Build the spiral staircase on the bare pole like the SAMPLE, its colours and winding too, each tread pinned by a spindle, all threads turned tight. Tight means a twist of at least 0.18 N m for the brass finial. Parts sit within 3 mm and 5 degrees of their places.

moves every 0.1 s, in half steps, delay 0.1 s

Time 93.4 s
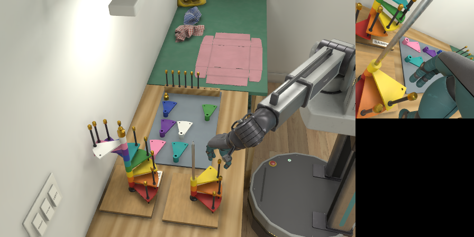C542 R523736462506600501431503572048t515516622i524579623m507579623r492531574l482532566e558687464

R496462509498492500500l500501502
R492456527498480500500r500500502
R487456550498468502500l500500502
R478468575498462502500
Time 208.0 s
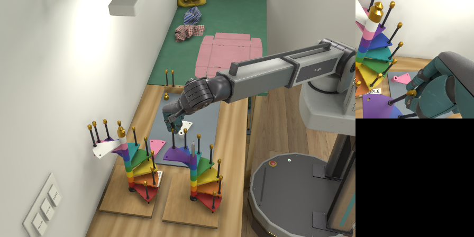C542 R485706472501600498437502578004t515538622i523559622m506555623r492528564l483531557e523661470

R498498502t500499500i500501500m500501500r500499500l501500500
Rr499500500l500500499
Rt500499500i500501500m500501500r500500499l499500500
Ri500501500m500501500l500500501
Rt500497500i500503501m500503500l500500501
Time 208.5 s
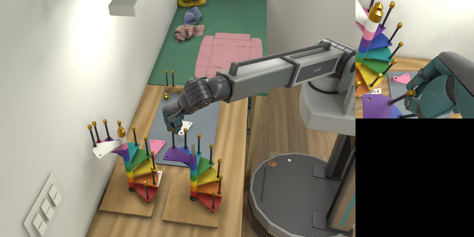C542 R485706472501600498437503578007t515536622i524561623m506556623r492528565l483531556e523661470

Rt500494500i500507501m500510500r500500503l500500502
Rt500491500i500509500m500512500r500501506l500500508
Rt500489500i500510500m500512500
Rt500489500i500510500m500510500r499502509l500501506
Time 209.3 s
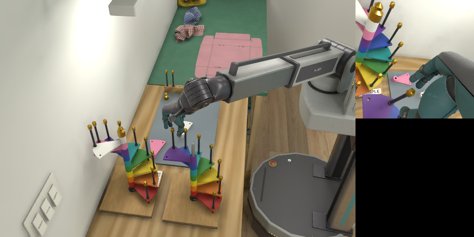C542 R485706472501600498437503578046t515518622i524580624m506577623r491530576l482532565e523661470

R498486502500498500500
R499472506498496502500
R504472528495492505500
R509484557492486510500
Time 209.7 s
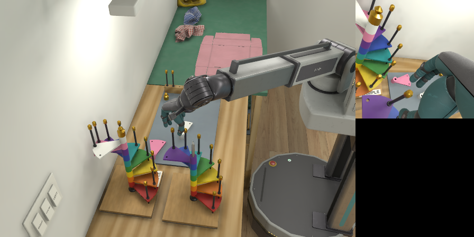C542 R485703472501600497436502577048t515516622i524579623m506579623r491532579l482532570e524658471

R504510579489482513500
R496534589487480513500
R485554586487482513500
R475566578487484513500
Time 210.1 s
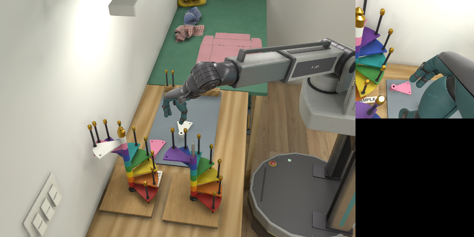C542 R485704486493599489427502568048t515516622i524579623m506579623r491532579l482532570e531661491

R468574569487486513500
R465578561486486511500
R461580556486486511500
R459584552486488509500
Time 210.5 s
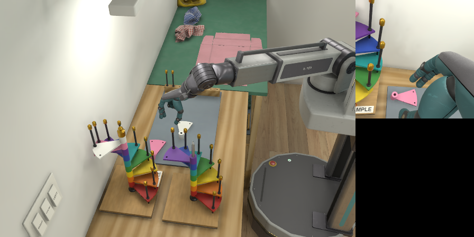C542 R479720501486597478419502559048t515516622i524579623m506579623r491532579l482532570e532677511

R460586548486488509500
R461588544486486509500
R463590543486486509500
R464590541486486509500
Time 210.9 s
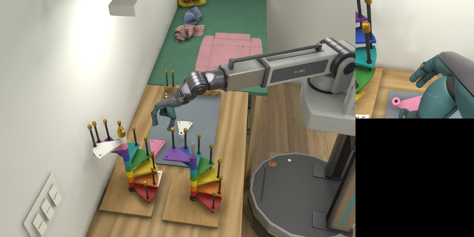C542 R470738511482592466413502550048t515516622i524579623m506579623r491532579l482532570e529695526

R466592532486486509500
R468594524483486508500
R476576510485488505500
R485552497489492505500
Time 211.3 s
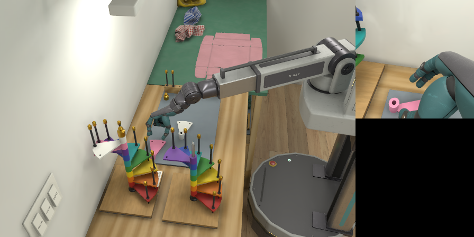C542 R463758517481587454408501540048t515516622i524579623m506579623r491532579l482532570e524714539

R493528495495496503500
hold
hold
hold
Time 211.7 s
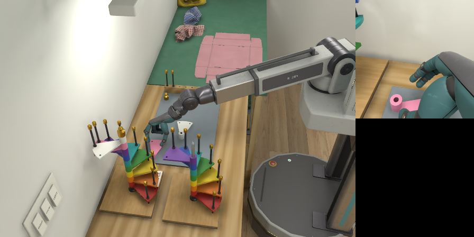C542 R461765516481584449407500536048t515516622i524579623m506579623r491532579l482532570e522721541

hold
R500500500
R500500498
hold
hold
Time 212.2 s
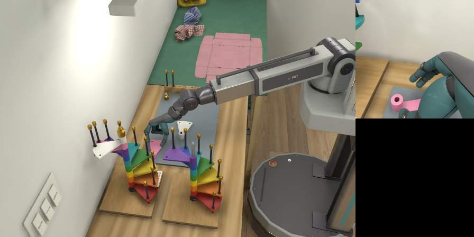C542 R462765516481584449407500536048t515516622i524579623m506579623r491532579l482532570e522721541

hold
R496516493498498500500t500503500i500497500m500497500
R492530483t500505500i500495500m500494500
R489538480i500495500
R489540478t500504500i500496500m500494500
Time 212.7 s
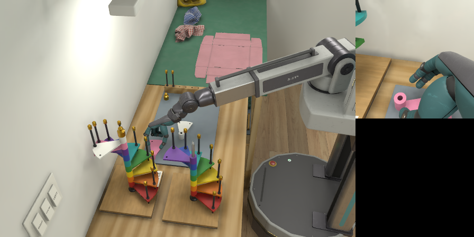C542 R461769513481584448406501535043t515519622i524576623m506576623r491532579l482532570e521724539

R491536479t500504500i500496500m500494500
R495528485t500504500i500496500m500494500
R496516493t500504500i500496500m500494500
Rt500505500i500496500m500494500
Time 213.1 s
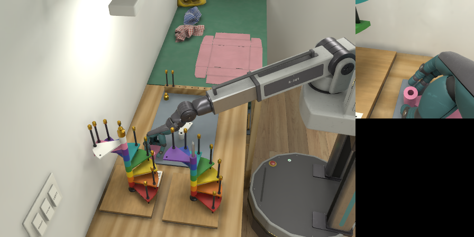C542 R459776509481583448406501535031t515523622i524571623m506568623r491532579l482532570e519731535

Rt500505500i500496500m500494500
Rt500505500i500496500m500494500
Rt500505500i500496500
Rt500500499i500496500m500499499
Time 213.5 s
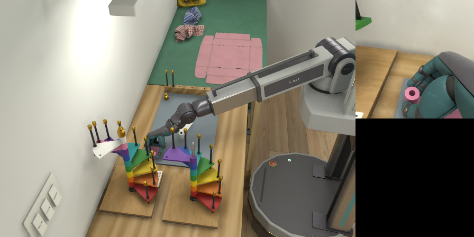C542 R459777509481584448406500535021t515528623i524566623m506562624r491532579l482532570e519732535

Rt500500499i500496500
Ri500496499
Ri500496499
hold
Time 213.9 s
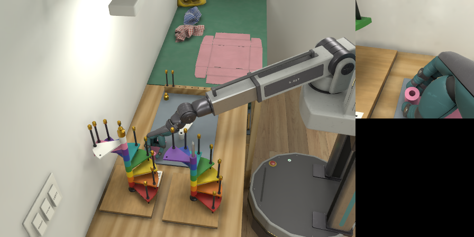C542 R459777509481584448406500535020t515527622i524561623m506562623r491532579l482532570e519732535

Ri500499500
Rt500505499i500503501m500498499
Rt501511497i499500500m500495498r500499496l501500498
Rt501509498i499500500m500496499l501499496
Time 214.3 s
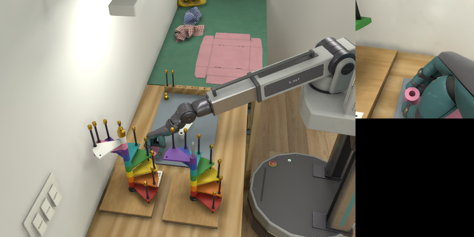C542 R459777509481584448406501535019t515527622i524560622m506562623r491532579l482532570e519732535

Ri499498499m499494498r500499496
Rt500510497i500496499m499493497r500499496l501499496
Rt500511497m499492497r500499496l502500496
Rt500512496r500499496l502500496
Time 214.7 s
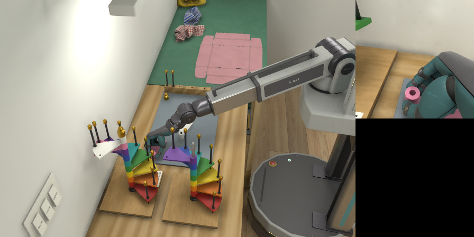C542 R459777509481584448406500535017t515529622i523561622m506561623r491530574l483531566e519732535

Rr500499496l501500496
Rr500499496l500499496
Rm500492497r500499496l500500497
Rt500511497r500499496l500500498
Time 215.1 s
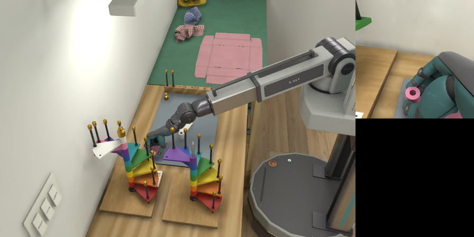C542 R459777509481584448406500535016t515530622i524560622m506561623r492529569l484530559e519732535

R498498502r500500496l500501498
R500488502
R500472500500498500500r500500497
R500444498502486500500
R501422496504474499500r500500497
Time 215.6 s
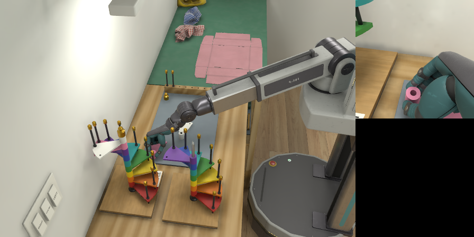C542 R459774508481584448406500535016t515530622i524560622m506561623r492529566l483531557e519729535

R508406488505466497500
R512398479506462499500t500513496i499497499m500491496
R517396476504462499500t500514495i499496499m500490496
R520396473504462499500t500515495i499495499m500489495
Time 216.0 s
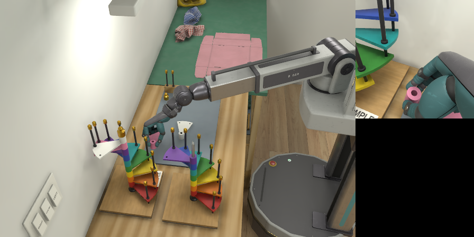C542 R460758506493586449401501516016t515530622i524560622m506562623r492528564l483531556e516712538

R524398470504462499500
R526400469502462500500
R528400469500462500500
R529402467500462500500
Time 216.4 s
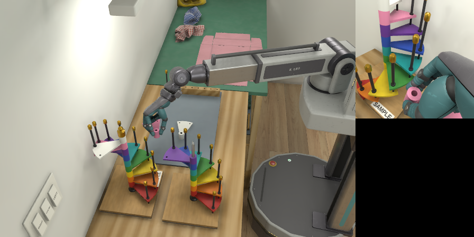C542 R467733499508588452401501484015t515530622i523559622m507561623r492528564l483531556e514692537

R533406466500462500500
R533410466500462500500
R535418463500462498500
R535426463500462498500
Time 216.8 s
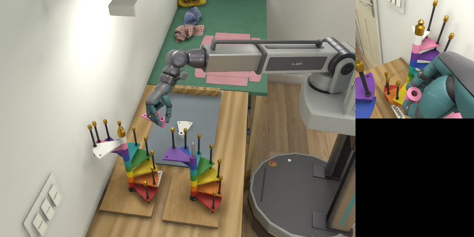C542 R474712491520588457410500457015t515530622i523559622m507561623r492528564l483531556e512675535

R534434461500462498500
R532442460500462498500
R531452456500462500500
R532462452500462500500
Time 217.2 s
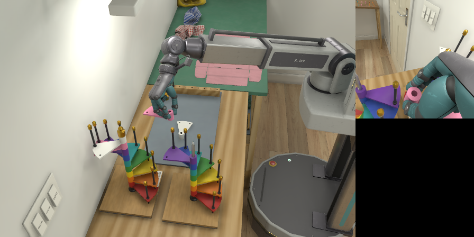C542 R482698483532588465425501433015t515530622i523559622m507561623r492528564l483531556e508662529

R532474450500462500500
R531482448500462500500
R532492443500462502500t500513496i500498500m499490496
R534498443500462502500t500515495i499497499m499489495
